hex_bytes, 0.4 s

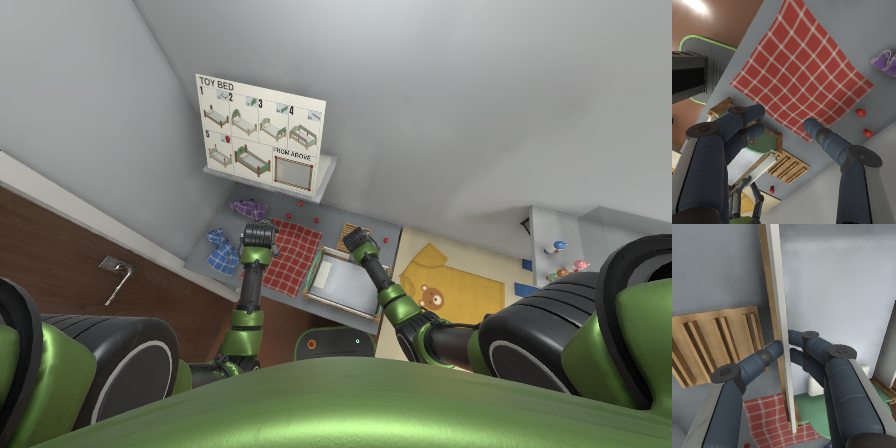R 82 961 355, -5 99 -17, -32 -17 -93, 0, tips 0 -8 144, 12 9 146, -12 9 146. L -232 832 353, 0 100 0, -27 0 96, 42, tips 0 30 145, 12 -29 147, -12 -29 147. Base. Camera 1066, 0 88 47, 100 0 0

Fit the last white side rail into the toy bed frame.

8057D08E0800800800FFF800800800800800800800800800800800800800800800AAE800800800800800800800800800800800800
